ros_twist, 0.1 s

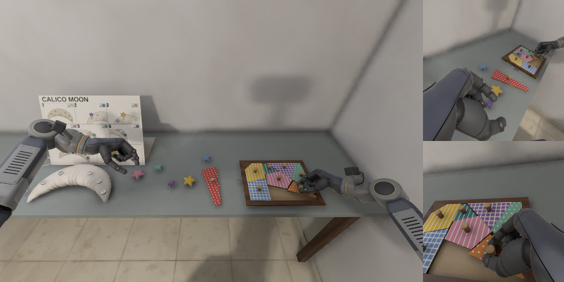R 495 -341 794, 4 70 -71, 98 -15 -9, 4, tips 15 32 124, 16 58 126, 6 44 72, -10 40 64, -22 39 58. L 481 262 931, -47 -62 -63, -80 60 0, 17, tips 15 -24 124, 15 -69 125, 6 -44 74, -10 -40 66, -22 -39 59. Base. Head 0 41. Camera 117 0 1359, 75 0 -66, 0 -100 0

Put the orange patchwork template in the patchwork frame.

right_twist: {linear: {x: 0.009, y: 0.002, z: 0.003}, angular: {x: 0.01, y: 0.01, z: 0.09}}
right_gripper: {position: 0.001}
right_thumb: {thumb_x: 0.000, thumb_y: 0.000, thumb_z: 0.000}
right_index: {index_x: 0.000, index_y: 0.000, index_z: 0.000}
right_middle: {middle_x: 0.000, middle_y: 0.000, middle_z: 0.000}
right_ring: {ring_x: 0.000, ring_y: 0.000, ring_z: 0.000}
right_little: {little_x: 0.000, little_y: 0.000, little_z: 0.000}
left_twist: {linear: {x: 0.000, y: 0.000, z: 0.000}, angular: {x: 0.00, y: 0.00, z: 0.00}}
left_gripper: {position: 0.017}
left_thumb: {thumb_x: 0.000, thumb_y: 0.000, thumb_z: 0.000}
left_index: {index_x: 0.000, index_y: 0.000, index_z: 0.000}
left_middle: {middle_x: 0.000, middle_y: 0.000, middle_z: 0.000}
left_ring: {ring_x: 0.000, ring_y: 0.000, ring_z: 0.000}
left_little: {little_x: 0.000, little_y: 0.000, little_z: 0.000}
cmd_vel: {linear: {x: 0.000, y: 0.000}, angular: {z: 0.00}}
head: {pan: 0.00, tilt: 0.00}
